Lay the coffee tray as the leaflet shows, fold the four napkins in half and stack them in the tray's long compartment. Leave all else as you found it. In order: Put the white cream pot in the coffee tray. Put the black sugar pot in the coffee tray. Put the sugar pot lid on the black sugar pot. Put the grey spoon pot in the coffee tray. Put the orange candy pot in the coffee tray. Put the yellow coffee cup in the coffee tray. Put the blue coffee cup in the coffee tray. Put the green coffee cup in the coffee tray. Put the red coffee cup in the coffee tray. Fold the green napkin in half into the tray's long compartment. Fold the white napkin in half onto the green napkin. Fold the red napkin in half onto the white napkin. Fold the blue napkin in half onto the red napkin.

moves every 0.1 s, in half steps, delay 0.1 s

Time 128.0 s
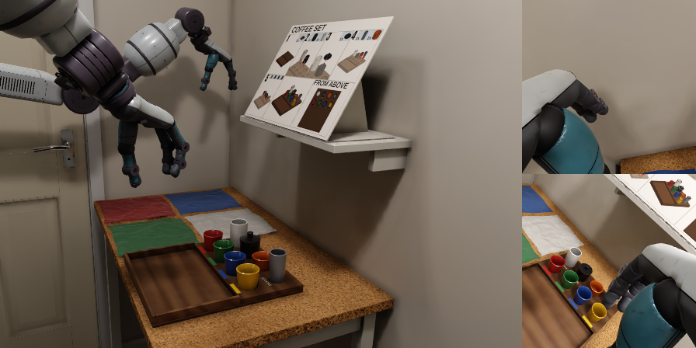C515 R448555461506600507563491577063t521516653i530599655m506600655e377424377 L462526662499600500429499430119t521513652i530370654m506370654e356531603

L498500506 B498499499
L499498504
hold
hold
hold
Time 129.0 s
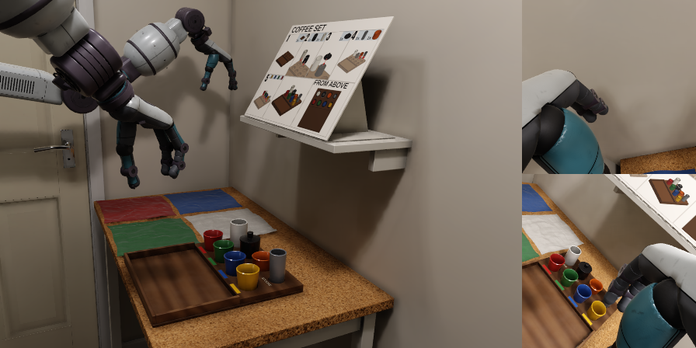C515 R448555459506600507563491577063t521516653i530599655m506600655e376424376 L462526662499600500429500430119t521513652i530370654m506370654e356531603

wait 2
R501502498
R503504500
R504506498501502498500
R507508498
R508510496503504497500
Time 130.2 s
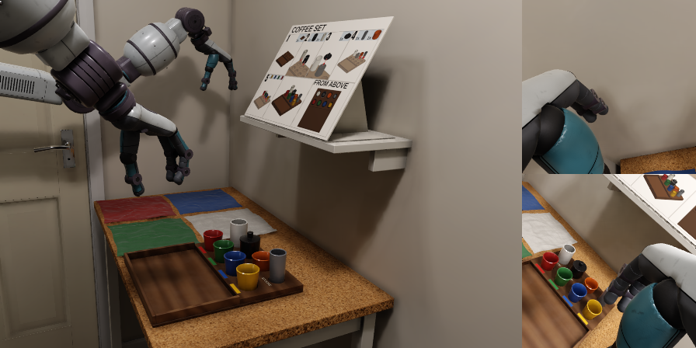C515 R451560459509599509566488574063t521516653i530599655m506600655e378434367 L462526662499600500429500430119t521513652i530370654m506370654e356531603

R514522499501506496500
R513526500503506497500
R513528503503508497500
R515530504504508495500
R513532506502508494500e513576459
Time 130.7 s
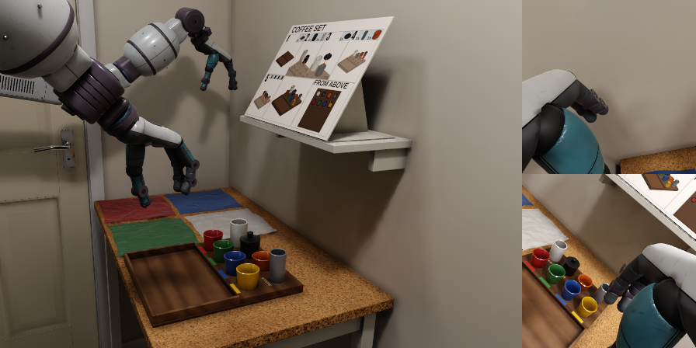C515 R454566459512599510570485570063t521516653i530599655m506600655e382447360 L462526662499600500429500430119t521513652i530370654m506370654e356531603

R512532507502508494500e513580462
R512534510503508497500e515580469
R511536514503508497500e517584470
R511538519503508497500e519590474
R510538523503508497500e519592477
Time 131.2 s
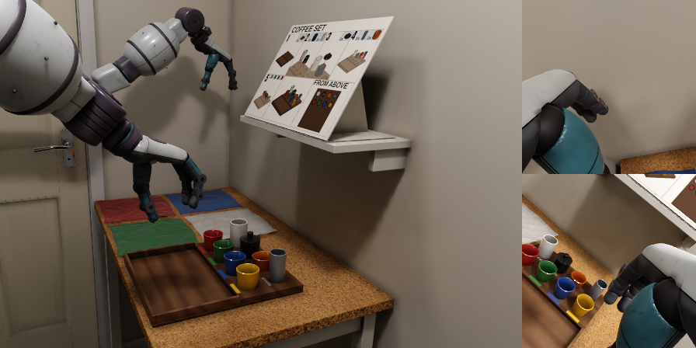C515 R457574461515598511573481565063t521516653i530599655m506600655e385463353 L462526662499600500429499430119t521513652i530370654m506370654e356531603

R507540523503508497500e518596481
R506540528501508498500e520600488
R504540534501508498500e522602495
R503538538501508498500e523602500
R500538541501508498500e520604504
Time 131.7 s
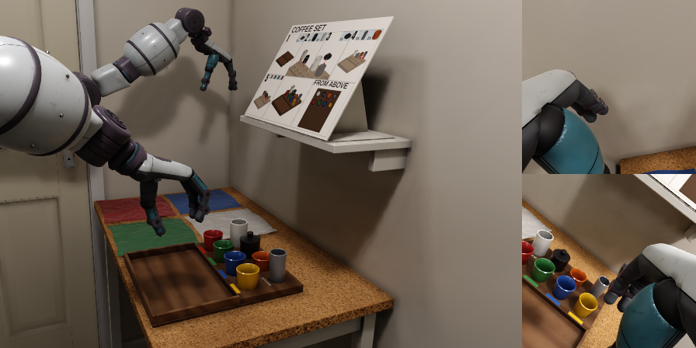C515 R459584468518598512578479559063t521516653i530599655m506600655e391492349 L462526662499600500429500430119t521513652i530370654m506370654e356531602

R499536546501508498500
R495536550503506500500
R494536555502506501500
R492532558500506500500e523604529
R489530561500506500500e524600534
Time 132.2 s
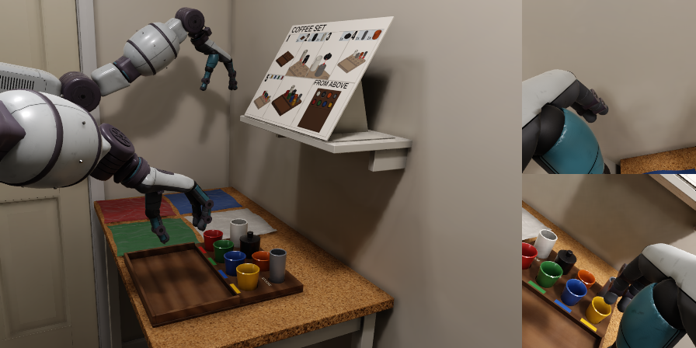C515 R459593479518598512581478555063t521516653i530599655m506600655e395513352 L462526662499600500429500430119t521513652i530370654m506370654e356530602

R487526564500506500500e524594540
R486524566
R483518569500504500500
R479518568500504503500
R476514571
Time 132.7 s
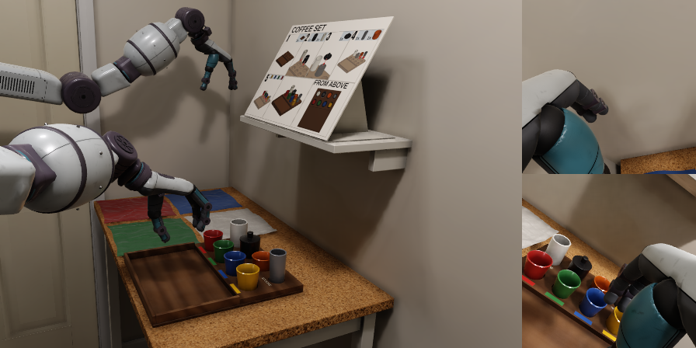C515 R455599497518598511584479551063t521516653i530599655m506600655e402541365 L462526662499600500429500430119t521513652i530370654m506370654e356531603

R476512571499502502500
R472508573499500502500
R471504571499500502500
R470500569499500502500
R470498569
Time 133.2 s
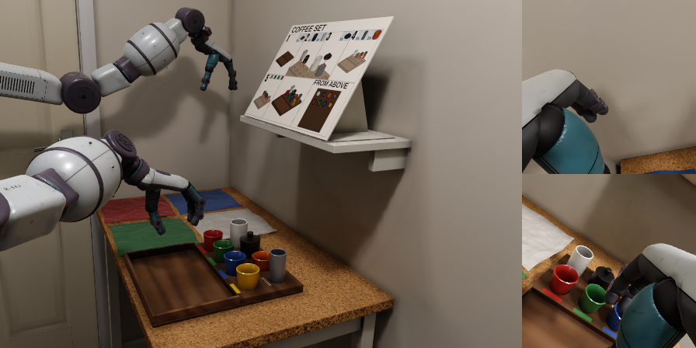C515 R449602513516598511584481550063t521516653i530599655m506600655e405556378 L462526662499600500429500430119t521513652i530370654m506370654e356531603

R469494567499500502500
R468492565
R468492562497500503500
R468490559e505546571
R469488555e503542567
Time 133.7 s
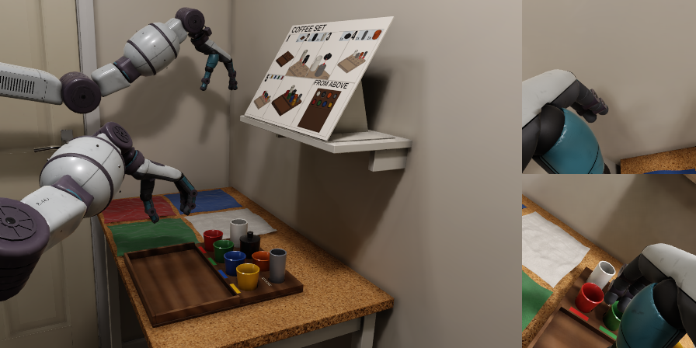C515 R441600530514599509585483550063t521516653i530599655m506600655e408572399 L462526662499600500429500430119t521513652i530370654m506370654e356531603

R469488552499498502500e501536562
R469486547e503528559
R471486546499498502500e502526558
R473488540
R475488537499498502500
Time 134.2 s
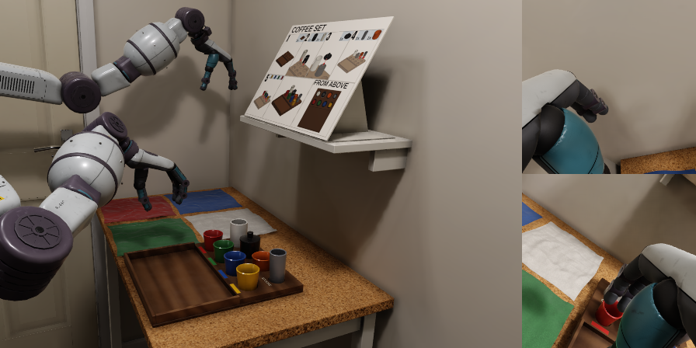C515 R433597543513599508585485551063t521516653i530599655m506600655e409579414 L462526662499600500429500430119t521513652i530370654m506370654e356531602

R478486531
R477488528
R481490523499500502500
R484490520e498514532
R489492517e497512526
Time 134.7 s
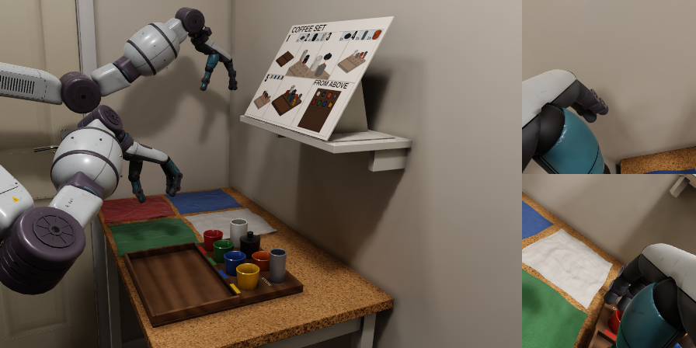C515 R428594550512599508584486552063t521516653i530599655m506600655e409582423 L462526662499600500429500430119t521513652i530370654m506370654e356531602

R490496512500498500500e496510517
R494496508
hold
hold
R500500500
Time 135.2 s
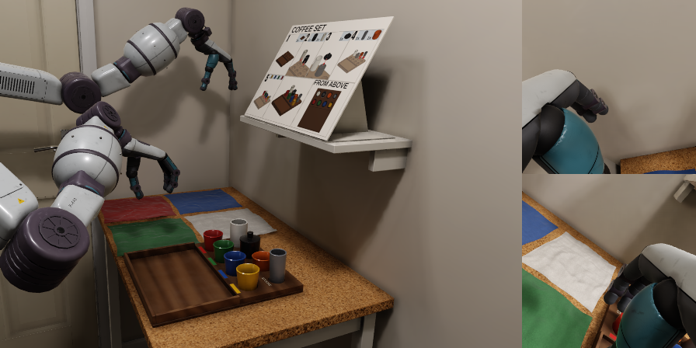C515 R426593552512599508584486553063t521516653i530599655m506600655e409583426 L462526662499600500429500430119t521513652i530370654m506370654e356531603

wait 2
R500502500t500501500i500499500m500499500 L497506497t500498501i500502501m500503500
R502504501 L492514491500502500500t500494501i500506501m500506500
R502508501499500502500t500501500 L486524486t500491501i500509501m500509500
R502510501 L484530482500504500500t500490501i500510500m500510500
R500514503 L479536478500504500500t500490500i500510500m500511500e473550511
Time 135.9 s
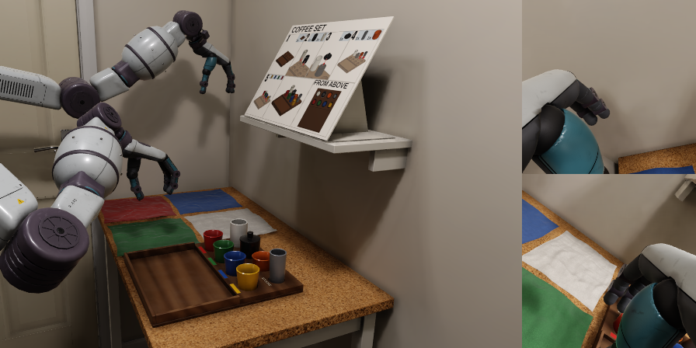C515 R426594552511599507584487553061t521517653i530598655m506599655e409584426 L460530660499600500428500431104t522504653i530380655m506379654e354537602

R500518503499500502500 L476546473500504500500t500489500i500510500m500511500e455554528
R500520503 L470556468500506500500t500489500i500510500m500511500e440558539
R500520503499500502500 L463564463497506500500t500489500i500510500m500511500e433560541
R500526503499500502500 L460572457497508500500t500489500i500511500m500511500e426562543
R503528503499500502500 L458578453497508500500t500498500i500501500m500501500e431568529
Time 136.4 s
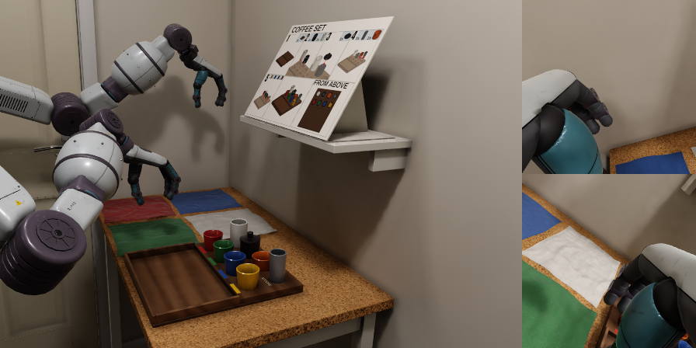C515 R426600553510599506584489553061t521517653i530598655m506599655e407585426 L452544652500600501425501434071t522488653i530397655m506397654e340552610

R503528503497498503500 L458580450497508500500t500488499i500508499m500504499e440574508
R503528503 L456582449497508500500t499500500i500502500m500502500
R502528504 L456582449499510502500t500498500i500504500m500505500
R502528504499500502500 L458582450499510502500t500493500i500506500m500503500
R502528504497500503500 L456580452499508502500t501481497i500512498m500505499
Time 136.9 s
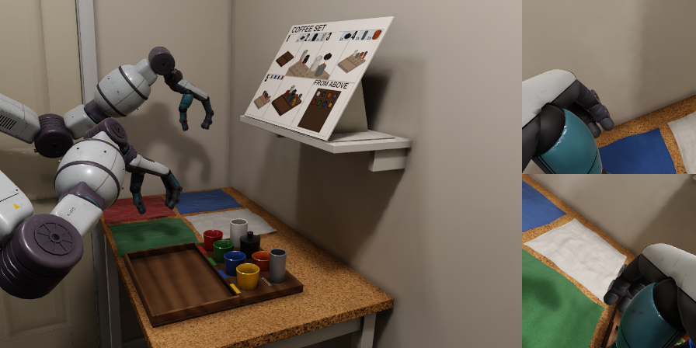C515 R427607554508600505584491554061t521517653i530598655m506599655e406587425 L441564639500600501420501440059t521482653i530403655m506401654e325572610

R505528504 L456580452499508502500t500499500i500501500m500501500
R503528503500500503500 L456582452499508502500t500507501i500494501
R502526504500500503500 L458580450497508500500i500492501m500498501
R503528503497500503500 L457580452497508500500t500505500
R502530504 L456580452499508502500
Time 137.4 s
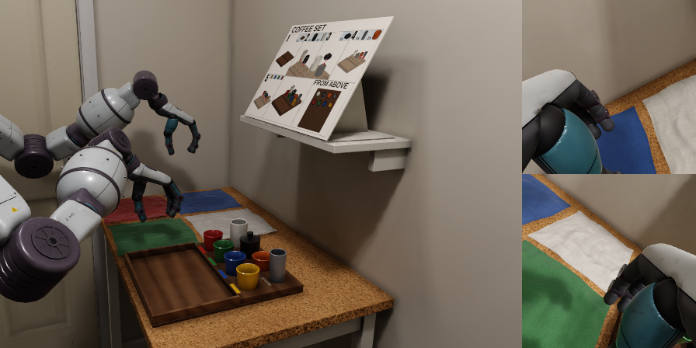C515 R427614555505600503584494554061t521517653i530598655m506599655e404588426 L431584627500600500416500446059t521481654i530402655m506402655e310588604

R502528504499498502500 L455582454499508502500
R502528504499498502500e498502499 L457582452500508500500
R503528503497500503500 L456580452500508500500
R502528504 L458580450499508502500
R502530504500500503500 L457580452499508502500
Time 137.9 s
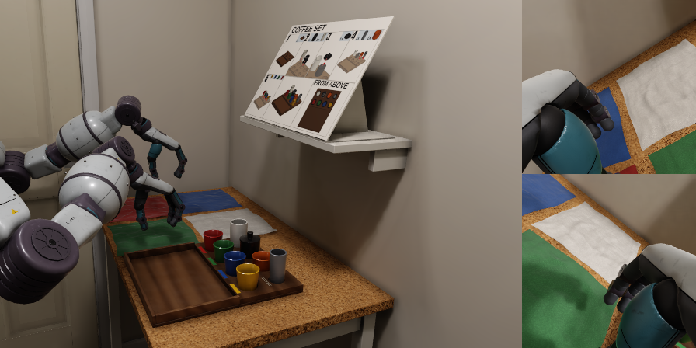C515 R428620555503600502584497555061t521517653i530598655m506599655e403589426 L420602616500600501413500451060t521482653i530402655m506402655e297598599

R502528504499498502500 L458580453500508500500e432532479
R502526501499498502500 L460574455500508500500
R502522504499500502500 L463566460500508500500
R502522501 L468560464499506502500
R500518503499500502500 L473552470497506500500
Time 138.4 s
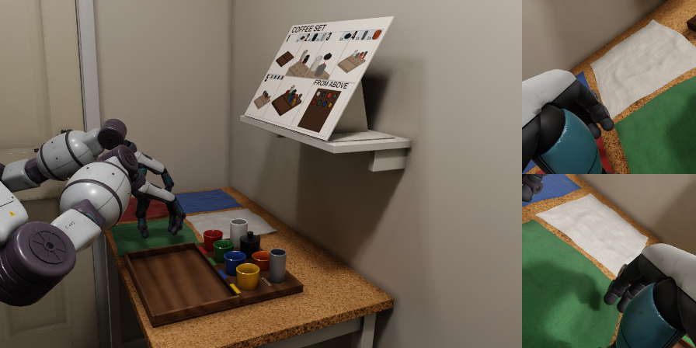C515 R428627556501600501584499555061t521517653i530598655m506599655e402590426 L410620605500600501410500457060t521482653i530402655m506402655e281606594

R502514501 L479540475
R502512501499500502500 L482534481500504500500
R502508501 L487526484
R502506501 L490518490
hold
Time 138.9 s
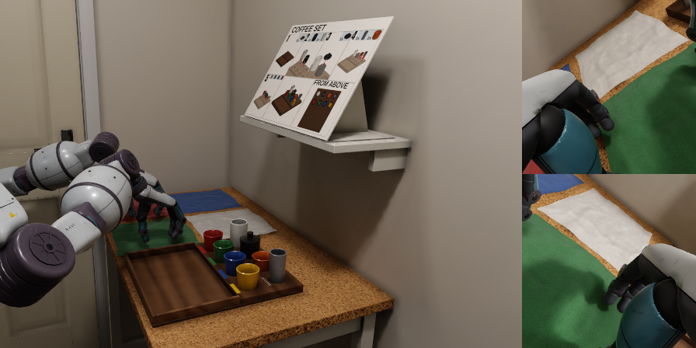C515 R429630557500600500583500555061t521517653i530598655m506599655e401591427 L406629599500600500408500460060t521482653i530402655m506402655e272610590

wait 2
L500500500
hold
R500504500 L500504500
R502508501 L500510500
R502516504 L501516498
